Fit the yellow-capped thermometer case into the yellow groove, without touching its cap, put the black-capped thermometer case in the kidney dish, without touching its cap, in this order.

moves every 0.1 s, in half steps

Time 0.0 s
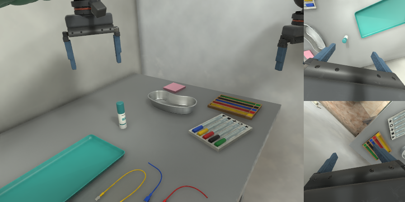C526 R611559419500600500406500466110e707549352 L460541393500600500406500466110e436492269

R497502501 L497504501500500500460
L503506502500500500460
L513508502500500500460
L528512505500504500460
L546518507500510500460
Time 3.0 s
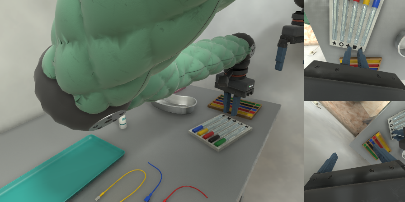C526 R611559419500600500406500466110e706549353 L560593407500600500442500581019e477525313

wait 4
L496504502
hold
hold
L497504501
L497506501
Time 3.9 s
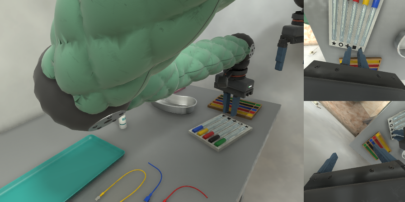C526 R611559419500600500406500466110e706549353 L560594407500600500442500581019e477525312

L497510501
L497516501
L496520499
L492518497
L489512495e498496503
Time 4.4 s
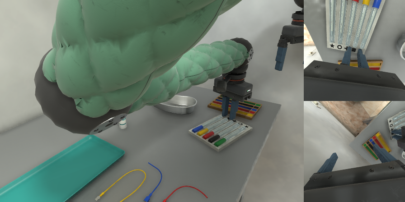C526 R611559419500600500406500466110e706549353 L559597407500600500442500581019e478526312

L489508495
L492504497
L494508498
L496510499
L498510499
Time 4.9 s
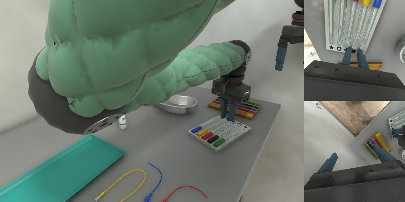C526 R611559419500600500406500466110e706549353 L558598406500600500441500581019e476525311

hold
L498506499498500499490
hold
hold
hold
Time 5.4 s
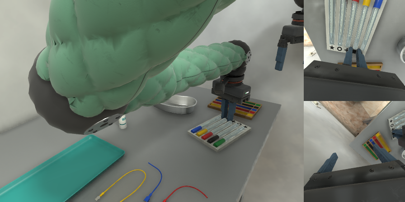C526 R611559419500600500406500466110e706549353 L558598406500600500442500581013e477525311

hold
hold
L497500501500498500496
L499496502
L504490505501500498500
L512488511502502497500
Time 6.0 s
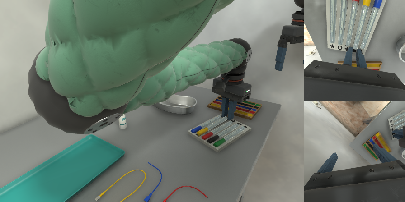C526 R611559419500600500406500466110e706549353 L559596406501600500441500581013e476525311

L524492519503500495500
L532498524503500495500
L530502523503500495500
L527504521503500495500
L517506514
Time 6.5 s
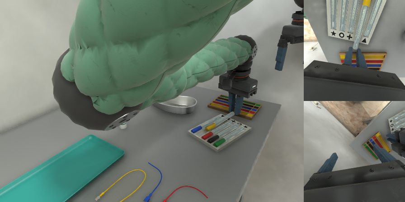C526 R611559419500600500406500466110e706549353 L567596412505600503441500581013e481526315

L507506507501500498510
L502506504500500500506
hold
hold
L497502501
L493502496
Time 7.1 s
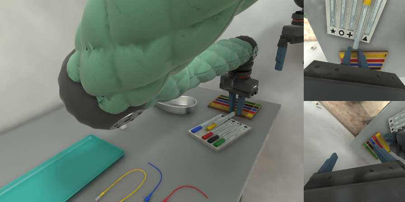C526 R611559419500600500406500466110e706549353 L567596412505600503441500581019e482527316

L485502490498500503500
L474502482494500508500
L462500477491500513500
L454500471489500517500
L452500467486500517500
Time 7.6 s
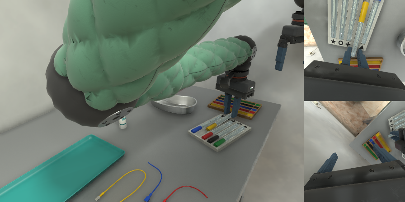C526 R611559419500600500406500466110e706549353 L560595407496600498441500581019e479525315

L454500469486500517500
L459502472486500517500
L474508482491500513500
L487512491
hold
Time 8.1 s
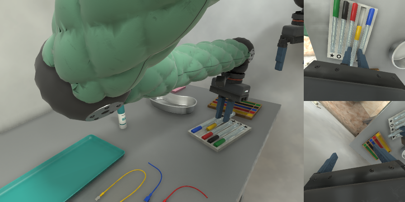C526 R611559419500600500406500466110e706549353 L552596401484598489441500581019e477523315

hold
L496508499
L496508499497500501489
hold
hold
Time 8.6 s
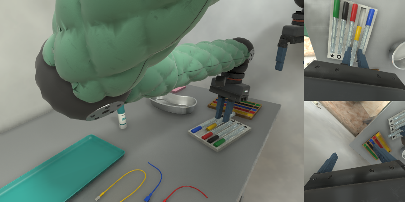C526 R611559419500600500406500466110e706549353 L552596401484598488441500581019e477523315

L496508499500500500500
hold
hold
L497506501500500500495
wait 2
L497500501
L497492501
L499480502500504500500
